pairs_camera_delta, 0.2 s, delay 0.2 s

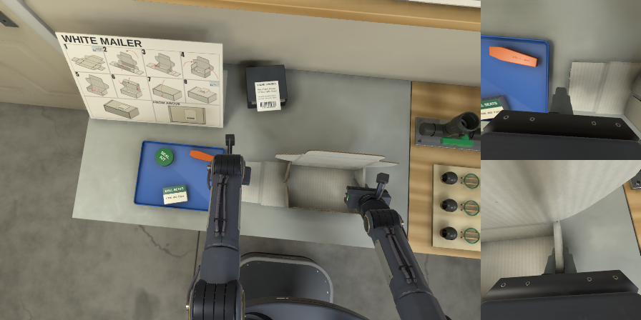R 356 71 1056, 4 -38 93, 100 9 -1, 9. L -28 54 1042, 0 15 99, 99 11 -2, 0. Base. Camera 1078, 0 -15 -99

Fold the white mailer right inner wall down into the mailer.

R: position x=+0 y=+0 z=+14 rotation rx=+1.1 ry=-0.1 rz=+0.1 grip=-3 | L: position x=-1 y=-1 z=+3 rotation rx=-0.2 ry=-0.1 rz=-0.3 grip=+1 | base forward=+0 left=+0 turn_left=+0.0
